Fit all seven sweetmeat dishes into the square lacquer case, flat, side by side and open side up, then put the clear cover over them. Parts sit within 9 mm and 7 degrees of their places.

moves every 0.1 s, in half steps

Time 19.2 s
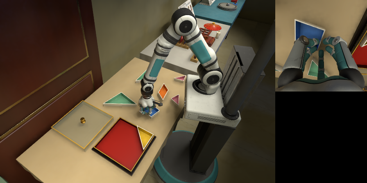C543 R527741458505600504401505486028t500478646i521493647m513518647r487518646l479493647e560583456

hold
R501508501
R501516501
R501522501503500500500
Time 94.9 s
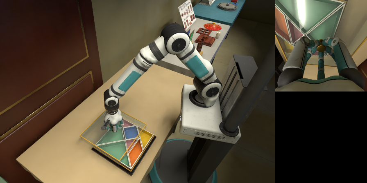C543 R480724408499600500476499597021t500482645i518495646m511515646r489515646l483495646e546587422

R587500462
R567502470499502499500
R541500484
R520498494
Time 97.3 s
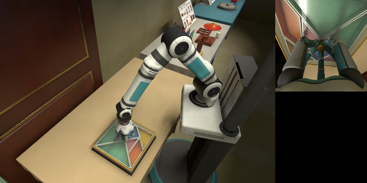C543 R493736402499600502476498597021t500482645i518495646m511515646r489515646l483495646e547587417

R501502501m478469471l534512473
hold
hold
R503498500t500518489i473509481m483476480r517477481l527510481
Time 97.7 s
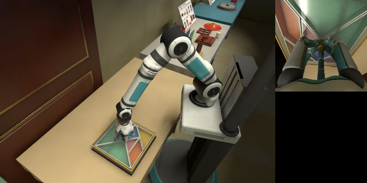C543 R493737402499600501476499597021t500482645i518494646m511515646r489515646l483495646e546588417

R503500500t500506497i490503495m493491495r506492495l510504495
Rt500499500i500500501m500500501r499500500l500500501
Ri501500500m500501500l499500500
Rt500500499m500500499r500500499
R503498503t500500499i500500499m500500499r500500499l500500499
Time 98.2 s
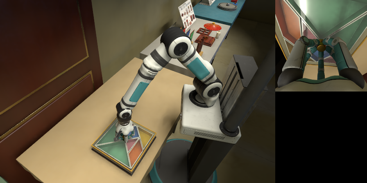C543 R493737402499600501476498597025t500480646i520494647m512517647r488517647l481494647e546588417

R503486503t500498499i502499499m501502499r499502499l498499499
R503472503t500492500i507498499m505506499r496506500l492497499
R501456501t500488501i511496499m507509499r494508500l488496499
R501442501t500487501i512496500m507510500r493510500l488496500
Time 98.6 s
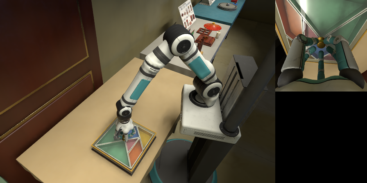C543 R493731402499600501476498597038t500473645i525492646m516522646r485521646l475492646e550585418

R501432501t500489501i511496501m507509501r493509501l489496501
R504428501t500494501
R504432501
R501438501r499502500
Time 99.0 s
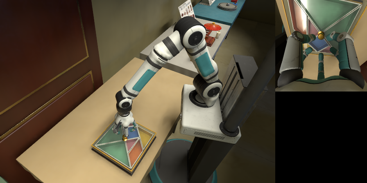C543 R493716402499600501476499597059t500462647i535488646m522530647r478530647l465488647e560578421

R500452500
R501468501
hold
R501496501
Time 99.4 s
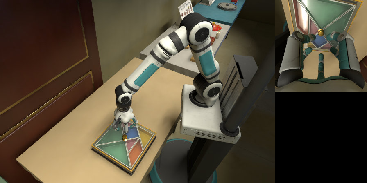C543 R493709402499600501476498597060t500462647i536488646m522531647r478531646l464488647e564576422

R501498501
hold
hold
hold
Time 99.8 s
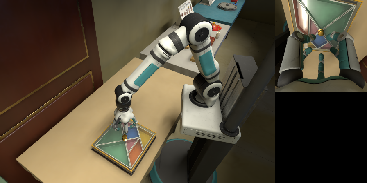C543 R493709402499600501476498597060t500462647i536488646m522531647r478531646l464488647e564576422

hold
hold
hold
hold
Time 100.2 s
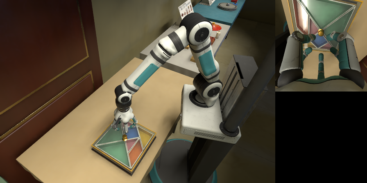C543 R493709402499600501476498597060t500462647i536488646m522531647r478531646l464488647e564576422

done
